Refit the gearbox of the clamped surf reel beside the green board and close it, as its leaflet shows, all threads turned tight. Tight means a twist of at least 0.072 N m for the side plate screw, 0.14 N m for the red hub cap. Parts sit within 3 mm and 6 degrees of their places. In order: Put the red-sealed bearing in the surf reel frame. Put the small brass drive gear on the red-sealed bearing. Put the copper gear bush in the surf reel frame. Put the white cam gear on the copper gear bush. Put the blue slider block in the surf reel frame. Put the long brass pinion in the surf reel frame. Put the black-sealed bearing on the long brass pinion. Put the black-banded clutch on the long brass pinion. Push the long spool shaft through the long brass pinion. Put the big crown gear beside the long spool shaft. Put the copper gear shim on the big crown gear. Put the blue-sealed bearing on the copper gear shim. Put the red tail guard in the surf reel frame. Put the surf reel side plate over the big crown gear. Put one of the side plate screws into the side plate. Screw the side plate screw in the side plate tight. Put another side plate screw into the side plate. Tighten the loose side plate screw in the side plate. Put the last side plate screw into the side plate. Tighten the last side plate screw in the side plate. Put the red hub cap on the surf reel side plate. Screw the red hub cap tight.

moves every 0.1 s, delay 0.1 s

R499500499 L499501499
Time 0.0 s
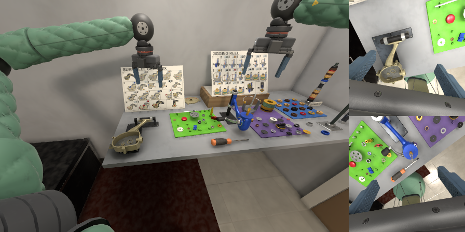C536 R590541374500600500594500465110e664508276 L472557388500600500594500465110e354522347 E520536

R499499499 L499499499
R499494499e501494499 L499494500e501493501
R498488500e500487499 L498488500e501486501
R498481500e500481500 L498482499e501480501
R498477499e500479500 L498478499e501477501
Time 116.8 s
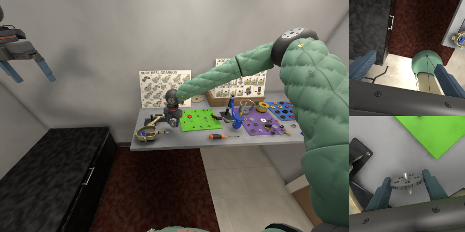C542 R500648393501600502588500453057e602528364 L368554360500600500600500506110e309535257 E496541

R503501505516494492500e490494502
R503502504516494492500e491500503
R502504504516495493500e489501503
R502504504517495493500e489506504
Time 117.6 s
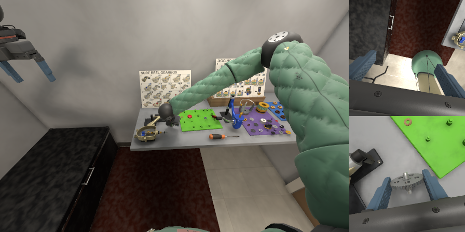C542 R501650395517586549595500467057e595531367 L368554360500600500600500506110e309535257 E496541

R499507502515495495500e493521506
R500509502513496496500e493519505
R500511502508497498500
R500515500
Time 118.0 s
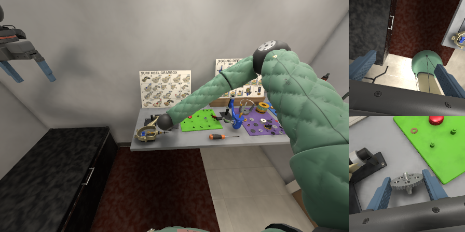C542 R500652396518573566596500473057e591537369 L368554360500600500600500506110e309535257 E496541

R500509501
R501506500500500500512
hold
hold
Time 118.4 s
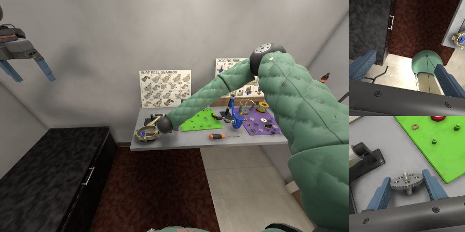C542 R500655396518572567597500474057e589539370 L368554360500600500600500506110e309535257 E496541

R501502501
hold
hold
hold
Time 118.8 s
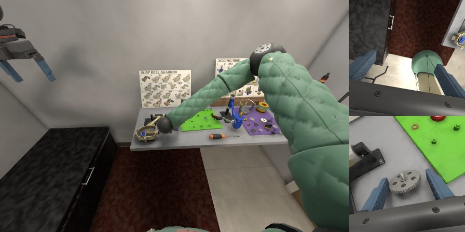C542 R500655396518572567597500474069e589540370 L368554360500600500600500506110e309535257 E496541

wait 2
R502501501
hold
R501502501
hold
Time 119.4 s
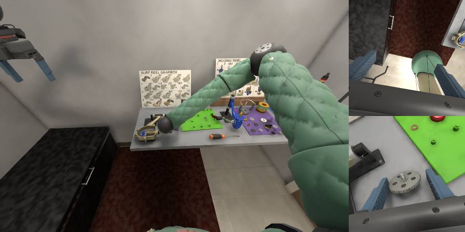C542 R500654396518572567597500474069e590539369 L368554360500600500600500506110e309535257 E496541

hold
hold
hold
hold
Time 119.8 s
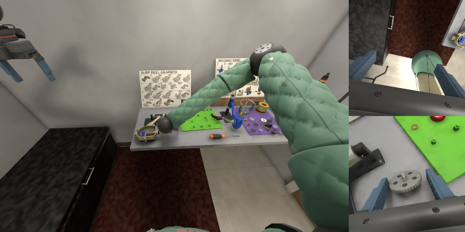C542 R500655396518572567597500474069e589539370 L368554360500600500600500506110e309535257 E496541

hold
hold
hold
hold
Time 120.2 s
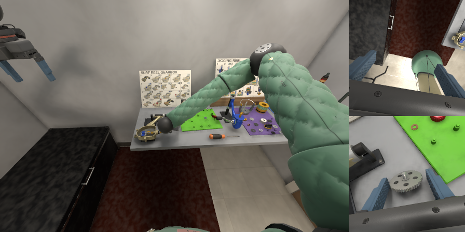C542 R500655396518572567597500474069e589539370 L368554360500600500600500506110e309535257 E496541

R501500501
R500492499
R500483497497500501500
R500479494482500504500
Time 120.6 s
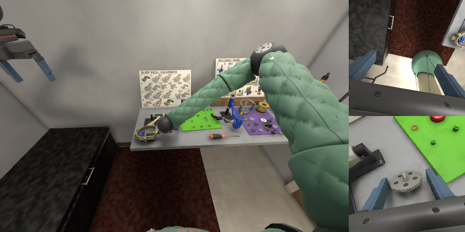C542 R500653395518572567597500474069e590538369 L368554360500600500600500506110e309535257 E496541

R499478493466500508500e548491486
R497482494459499511500e560526486
R498487497458498511500e556557488
R500494500471498508500e534549492
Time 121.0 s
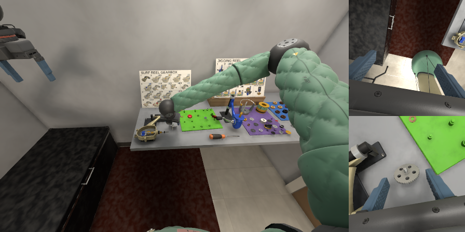C542 R499644392510593535597499475069e606539365 L368554360500600500600500506110e309535258 E496541

R500498501486499504500e514524496
hold
hold
R502501504483499504460
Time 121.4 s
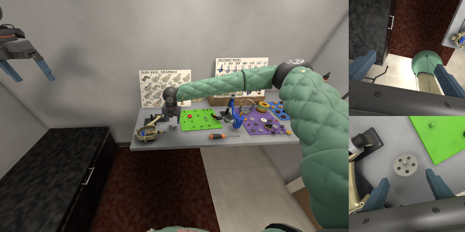C542 R499641392503599510597500476069e615551362 L368554360500600500600500506110e309535257 E496541

R503499508465499508460
R503500513455499511460
R502503512455498510476
R501508508465498508500
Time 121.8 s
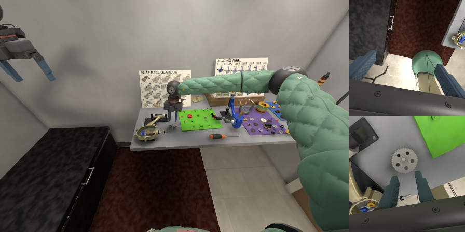C542 R499640394494596472598500478023e615560363 L368554360500600500600500506110e309535257 E496541

R500512503478499505500
R500510499490500502500
R501505499
hold
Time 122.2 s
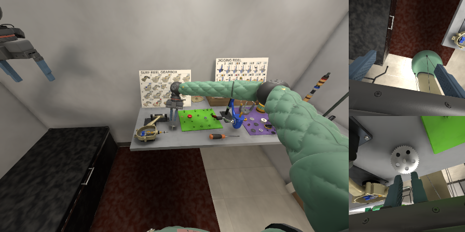C542 R499643395487579440598500480017e609572364 L368554360500600500600500506110e309535257 E496541

hold
hold
hold
R501508502500500502500
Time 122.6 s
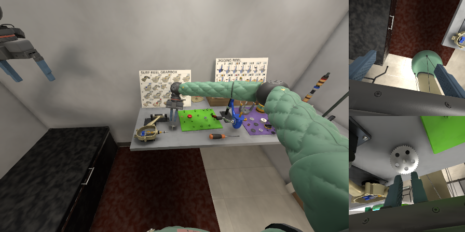C542 R499643396487579440598500479017e609572364 L368554360500600500600500506110e309535257 E496541

R501515502500500503500
R501519501e500507499
R500518501500500501500e498504500
R501517501
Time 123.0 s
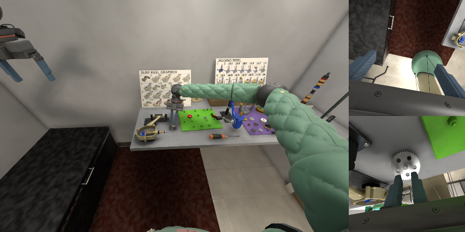C542 R499648396485578440598503479017e609575363 L368554360500600500600500506110e309535257 E496541

R501515501
R501510501
hold
hold
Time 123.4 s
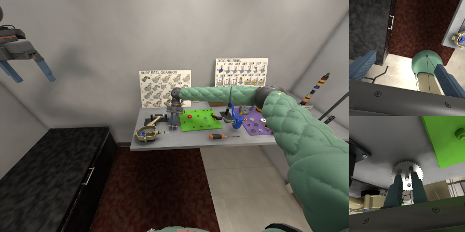C542 R499653396485578440598503480017e609578363 L368554360500600500600500506110e309535257 E496541

R501502501500500500483
hold
hold
hold
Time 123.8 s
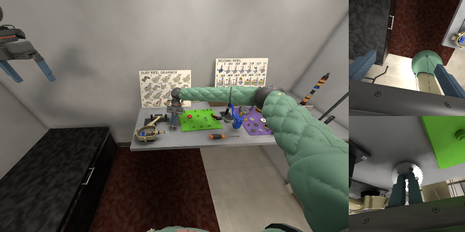C542 R499654396485579440598503480007e609578363 L368554360500600500600500506110e309535257 E496541

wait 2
Re499490502
Re495476505
Re492464507
Re488459508
